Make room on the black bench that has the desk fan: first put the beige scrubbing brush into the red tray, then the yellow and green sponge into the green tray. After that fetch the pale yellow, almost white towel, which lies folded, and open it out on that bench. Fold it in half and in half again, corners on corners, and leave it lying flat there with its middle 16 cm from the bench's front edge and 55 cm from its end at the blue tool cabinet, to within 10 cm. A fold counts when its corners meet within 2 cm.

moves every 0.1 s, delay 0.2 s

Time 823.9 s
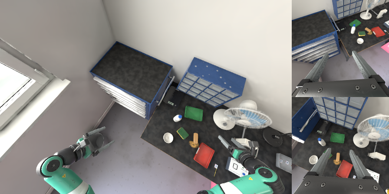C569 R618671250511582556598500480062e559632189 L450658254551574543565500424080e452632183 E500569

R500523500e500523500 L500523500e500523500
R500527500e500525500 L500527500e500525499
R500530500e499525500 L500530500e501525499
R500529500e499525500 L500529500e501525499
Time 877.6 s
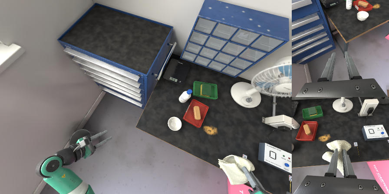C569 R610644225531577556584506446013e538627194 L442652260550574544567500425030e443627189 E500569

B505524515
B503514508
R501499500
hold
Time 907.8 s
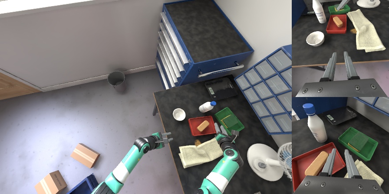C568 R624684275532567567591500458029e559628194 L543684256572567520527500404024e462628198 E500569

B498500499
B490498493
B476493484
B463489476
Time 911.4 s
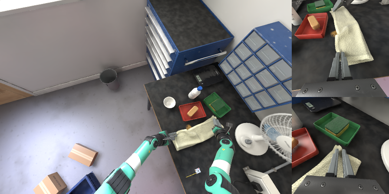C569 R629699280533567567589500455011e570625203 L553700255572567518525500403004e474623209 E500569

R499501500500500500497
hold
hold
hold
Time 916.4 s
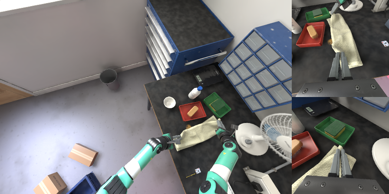C569 R630688273536567564587500451004e563629195 L558686247573567515520500402004e468627200 E500569

R522494466500510500500 L517491450500510500500
R522499465500510499500 L517499449500510499500
R521507465500510499500 L516509450500510499500
R520514467500509500500 L515517452500509499500
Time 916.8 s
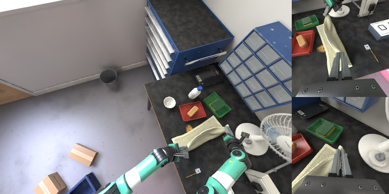C569 R637684262543567560581500442004e561629191 L564680230574567507509500400004e467628195 E500569

R518519472500508500500 L513525459500508500500
R515522477500507500500 L511528467499507500500
R511523484 L508529477499505500500
R507522489500504500500 L504529484
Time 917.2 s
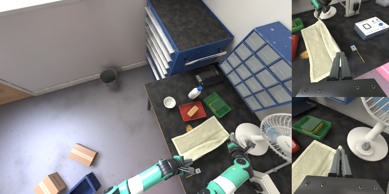C569 R644689250549567556575500433004e562629190 L569686214574567499499501400004e469628193 E500569

R505519493 L503524490500502500500
R503514495 L501519493
R502508497 L501511497
hold
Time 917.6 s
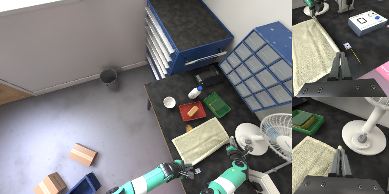C569 R646696246552567554572500430004e564629190 L571696208574567496495500400004e474626193 E500569

R500501500
hold
hold
hold
hold
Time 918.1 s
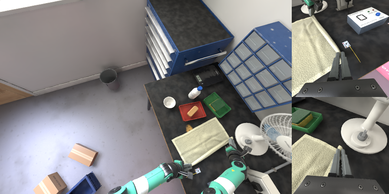C569 R647698246552567553572500430004e565629190 L571698208574567496494500400004e475626193 E500569

R500501502 L499500501
hold
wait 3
R501500500500500500523 L500500500500500500523
hold
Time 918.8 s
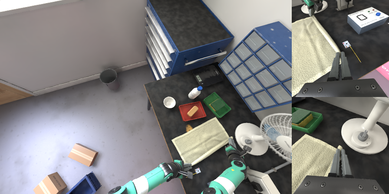C569 R646698246552567553572500430004e565629191 L571698208574567496494500400004e475626194 E500569

hold
L500500500
hold
hold
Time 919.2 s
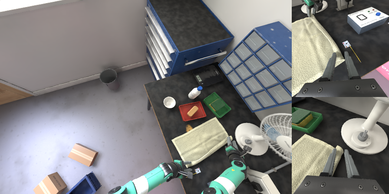C569 R647698246552567553572500430027e565629191 L571698208574567496494500400027e475626194 E500569

R501500498 L501500497
R503500494 L503500493
R506497486 L504497486
R509492479 L506492480
R505485476500500500504 L501485480500500500504
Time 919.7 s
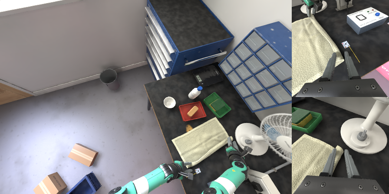C569 R648698244552567553572500430027e565629190 L572698206574567496494500400027e475626193 E500569

R497478478 L492477487
R484475483 L480475500
R473478490 L469478512
R470485495 L468484518
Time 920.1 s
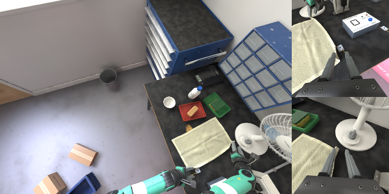C569 R647691236551567553572500430031e560630187 L569691201574567496495500400031e468628190 E500569

R474491498 L473490517
R483495499 L483495512
L492499506
R497499500
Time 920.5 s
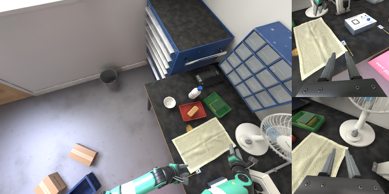C569 R638686235552567553572500430031e550630184 L560686207574567496494500400031e459630188 E500569

hold
hold
L500500500
R504503502 L505502499
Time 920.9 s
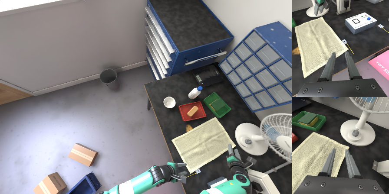C569 R637686235552567553572500430031e549630184 L559686207574567496494500400031e458630188 E500569

R510508504 L512507497
R518515508 L524515495
R526522511 L535522493
R527526512 L535526492
R521525510 L527525494
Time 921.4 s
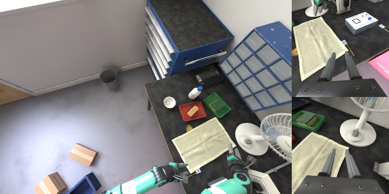C569 R641690237551567554572501430031e556630186 L564690206574567496494500400031e466629190 E500569

R511521506 L515521496
R504516503 L506516499
R502510501 L503510500
hold
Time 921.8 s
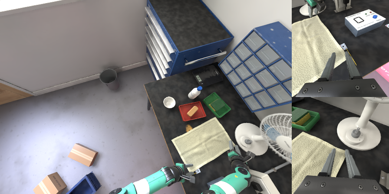C569 R648698240552567554572500430031e565629189 L573698204574567496494500400031e478625193 E500569

L500502500
hold
R500501500499501500496 L499501500500500500490
L499501500500500501490
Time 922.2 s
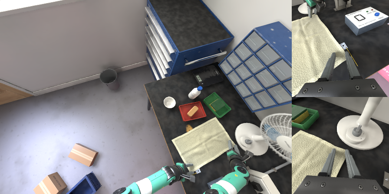C569 R648700240552567554572500430031e566629189 L574700204574567496494500400031e479624193 E500569

L499501500500500501490
R500502500500500500496 L500501499500501501490
L499501499500501500490
R499501500500500500496 L499501499500500500490
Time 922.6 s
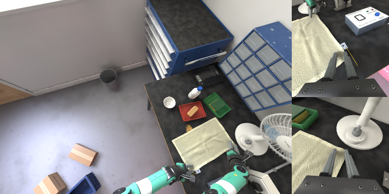C569 R648700240552567553571500430024e566629189 L574700204574567496494500400021e479624193 E500569

L499501500500500500494
R499501500500500501496 L499501499500500500494
hold
R499502500500500501496
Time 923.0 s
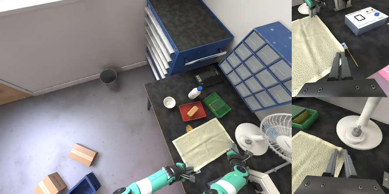C569 R649700240553567553571500430017e566629189 L574700204574567496494500400004e479624193 E500569

hold
R499501499499500500497
hold
R499502500500499500497
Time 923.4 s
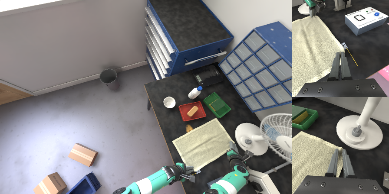C569 R649700240552567553571500430010e566629189 L574700204575566496494501400004e479624193 E500569

R499502500
R499501500500500501497
hold
hold
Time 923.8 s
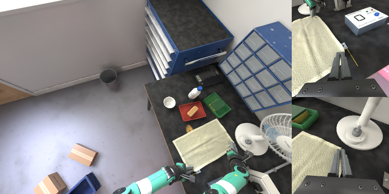C569 R649700240552567553572500430003e566629189 L574700204575566496494501400004e479624193 E500569

hold
hold
R499502500500500500506
hold
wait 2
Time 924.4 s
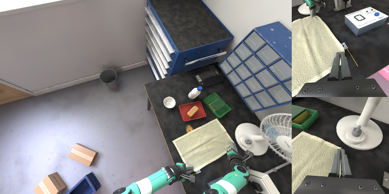C569 R649700240552567553571500430003e566629190 L574700204575566496494501400004e479624193 E500569

hold
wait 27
R495493502500499500500 L500493503499499501500
R491484505500498500500 L500483508499498501500
R486472512500496500500 L497472517500496500500
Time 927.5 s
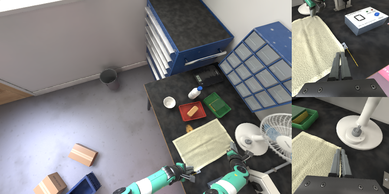C569 R648699240552567553571500430004e565629189 L574699204574567496494500400004e479625193 E500569

R482465520500495500500 L493465526500494500500
R480466531500493500500 L486467535500491500500
R478473539500491500500 L481473541500490500500
R477485545500490500500 L477485545500488500500
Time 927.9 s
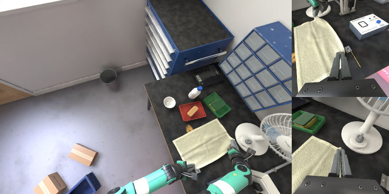C569 R643688247549567556575500434004e559630188 L572688212574567501501500400004e472627193 E500569

R477495547500489500500 L476495547501488500500
R477507546501489500500 L476509545501488500500
R479517542501490501500 L478518541500489500500
R484525532501493500500 L483525532500491500500
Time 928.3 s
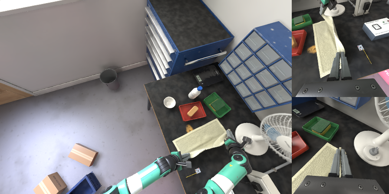C569 R635685263542567561583499444004e560629191 L564685229573567511515500401004e466628194 E500569

R489527522500495500500 L488527523500493500500
R493525513500497500500 L493525514
R496519507 L495520508500497500500
R498511503500499500500 L497511504
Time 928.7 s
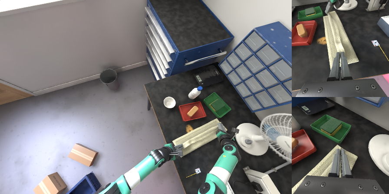C569 R630694273537567564587500450004e565628196 L559694238572567518524500403003e468628197 E500569

R499505501
hold
hold
hold
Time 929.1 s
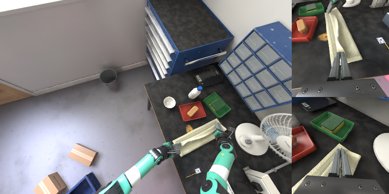C569 R630697273537567565587500451004e566628198 L558697239572567519525500403003e469627197 E500569

hold
R500500500500500500527 L500501500500500500528
hold
hold
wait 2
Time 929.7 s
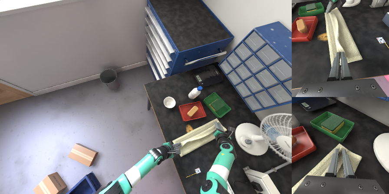C569 R629697273537567565587500451027e566628198 L558697239572567519525500403016e469627198 E500569

hold
hold
R498500503 L499500503
R496500507 L496499507
R491496513 L492496514
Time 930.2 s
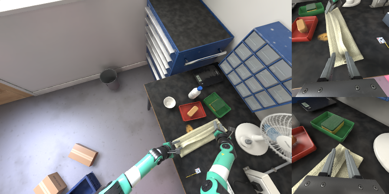C569 R629697274537567565587500451031e566628198 L558697239572567519525500403031e469627198 E500569

R488492518501500500495 L488492520501500501495
R485484513502500499500 L489485519
R485478501503500498500 L493479513500501500500
R485478483 L506479504
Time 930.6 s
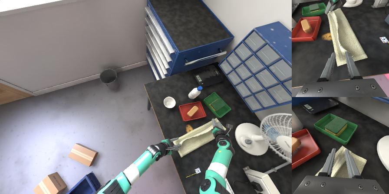C569 R626695279537566565587500451027e564628199 L555695245572567519525501403027e467627199 E500569

R485485470500500500500 L519484497500502500500
R488492467498500502500 L526491494500502500500
R491497471 L524496494500502500500
R494500482498499501500 L515500496
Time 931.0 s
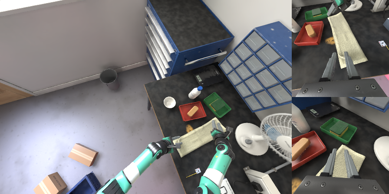C569 R620688271537566566587500450026e556630189 L560688245572567517523500403027e469627200 E500569

L507501498500501500500
hold
R500500500
L500500500
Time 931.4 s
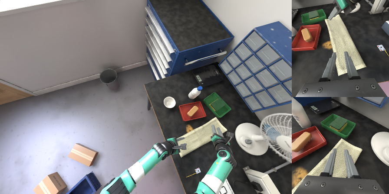C569 R619688266536567565587500451026e553630187 L563688244573567516522500402027e472625201 E500569

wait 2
R501507503500498500500 L502506501500499501500
R502514505500496500500 L503514501500499502500
R504523509500493500500 L506523501499498502500
R504526510500492500500 L507526501499497502500
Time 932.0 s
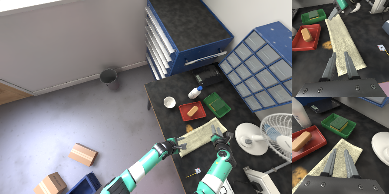C569 R619691267535567565588500453026e554630188 L564690245572568517523500403027e474625202 E500569

R503523507500494500500 L505523501
R502515504 L502516501500499502500
R499508502 L497508504
R496503504 L494504508
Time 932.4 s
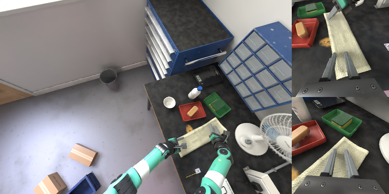C569 R620699270530567568592500460026e560629192 L566698245570569518525500403027e480621206 E500569

R492502508 L490501514
R489501511 L486501519
R487501513500499501500 L484501522
R488501512 L484501522
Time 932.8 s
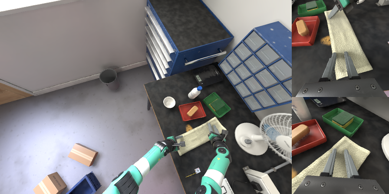C569 R619699272530567568592500460026e560629193 L563699249570569518525500403026e480620208 E500569

R490502510 L487501518
R492502508 L490501514
R494501505 L493501508
hold
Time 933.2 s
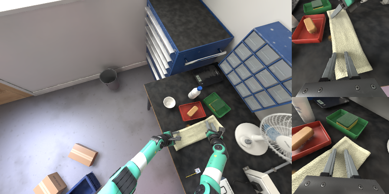C569 R616699275530567568592500460026e560629194 L559699255570569518525500403026e479619212 E500569

hold
hold
R498494500 L499493500
R498486500500500500515 L497485500500499500504
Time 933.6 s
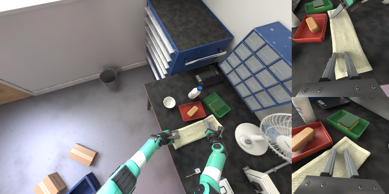C569 R615699276530567568592500460026e560629194 L558699256570569518525500403026e479619212 E500569

R499476500499498500500 L490474500
R502471499498496500500 L480468499500498500500
R505474498497493500500 L465468500500496501500
R506481496497491500500 L452473499500494501500
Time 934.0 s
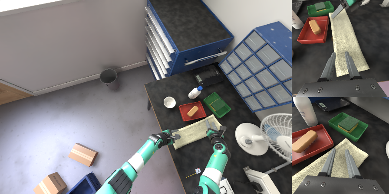C569 R615692276528568568593500462041e558630192 L555691256569570519526500403030e472624206 E500569

R507488495496489500500 L443478498499493501500
R508490495496488500500 L440480498499493501500
R508491495496488500500 L439481499499493501500
R508492495496488500500 L439481499500493501500
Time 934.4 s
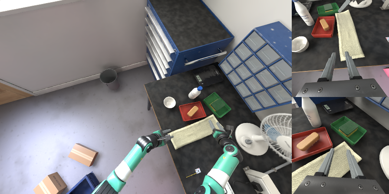C569 R617686274519571568597498474041e561629193 L536682256567571523533500406030e458629195 E500569

R508492495495488500500 L438481498500492501500
R508492495495487500500 L438481498500492501500
R508492495495487501500 L439481498500493501500
R508492494495488501500 L439482499499493501500
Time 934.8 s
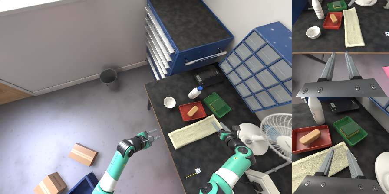C569 R620683272509574566599497490041e567628196 L514675256563572529542500409030e450630183 E500569

R509492494496488500500 L439481499499493501500
R508491494496488500500 L438481499499493501500
R508491495496488500500 L438481498500493501500
R508491495495488500500 L438482498500493502500
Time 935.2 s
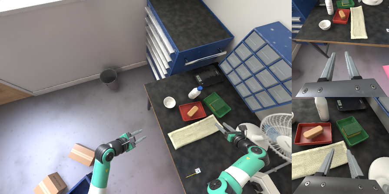C569 R623680270499578563600498505041e574625199 L492668255560572534550499413030e450630175 E500569

R508492494495488500500 L438482499500493502500
R509492494495488500500 L439481499499493502500
R508492494495488500500 L440481499499493501500
R508493495496489500500 L444483499499493501500
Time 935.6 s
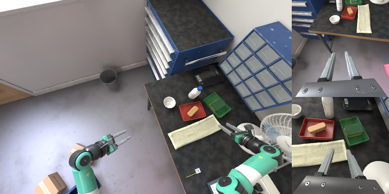C569 R626677268489581557598498520041e581621202 L470662255556573539557500418030e454630176 E500569

R506494495497491500500 L455487500500495501500
R504496496498494500500 L468491500500497501500
R502498498498497500500 L482495500
hold
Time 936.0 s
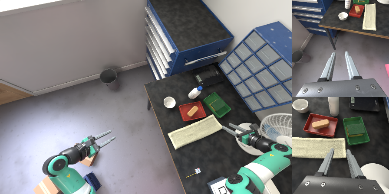C569 R628675266483583552595499532041e587618204 L453657255552574542563500422030e452630183 E500569

hold
hold
hold
R500505500e501505500 L500505500e500505500
R500513500e501513500 L500513500e500514500
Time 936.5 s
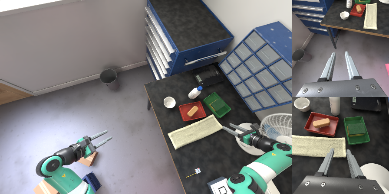C569 R628675266482584551595500533041e588617205 L451656255552574542563500423030e451630184 E500569

R500522500e501521500 L500522500e501521499
R500526500e501524500 L500526500e501524499
R500525500e501524500 L500525500e500524499
R500518500e501521500 L500519500e500521500
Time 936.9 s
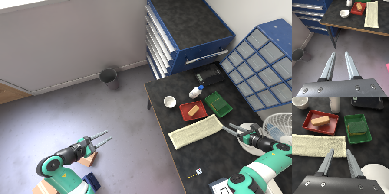C569 R629678270481584551594500534041e590620208 L452659255551574543565500424030e454633184 E500569

Re501513500 Le499513501
hold
hold
R500501500
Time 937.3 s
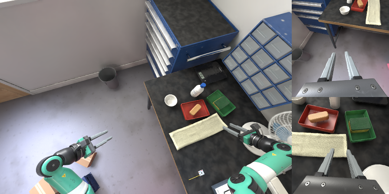C570 R625674268481584551594500534041e585616206 L447655254551574543565500424030e449629183 E500569

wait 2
R498505507500499500500
R495511516500497500500
R492520527500496501500
R490526532500495501500
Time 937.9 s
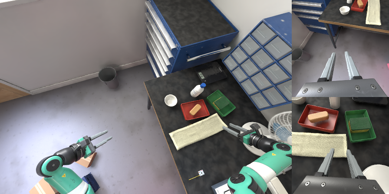C570 R624675269481584551594500535041e586615208 L447655253551574543565500424030e449629182 E500569

R492526527500496500500
R494523518
R497518509
R498513504
